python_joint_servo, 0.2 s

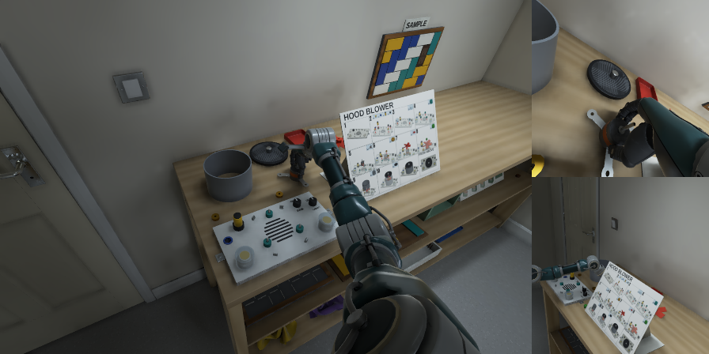R joints 26 47 18 57 31 -62 -1, 529 -669 915, 3 -1 -100, 82 -57 3, 41, tips 15 20 124, 24 76 125, 6 75 125, -9 41 58, -21 40 53. Torso joints 762. Base. Head -46 40. Camera 112 -68 1493, 53 -55 -65, -72 -69 0
arm.servo_j([0.455, 0.823, 0.316, 0.994, 0.535, -1.080, -0.017])
arm.gripper.move(0.041)
arm.move_thumb(0.015, 0.020, 0.124)
arm.move_index(0.024, 0.076, 0.125)
arm.move_middle(0.006, 0.075, 0.125)
arm.move_ring(-0.009, 0.041, 0.058)
arm.move_little(-0.021, 0.040, 0.053)
torso.move(0.762)
base.move(0.000, 0.000, 0.000)
head.move(-0.806, 0.697)

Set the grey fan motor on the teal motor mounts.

arm.servo_j([0.455, 0.824, 0.316, 0.996, 0.535, -1.080, -0.017])
arm.gripper.move(0.026)
arm.move_thumb(0.019, 0.053, 0.113)
arm.move_index(0.022, 0.057, 0.121)
arm.move_middle(0.006, 0.059, 0.120)
arm.move_ring(-0.010, 0.041, 0.057)
arm.move_little(-0.021, 0.041, 0.052)
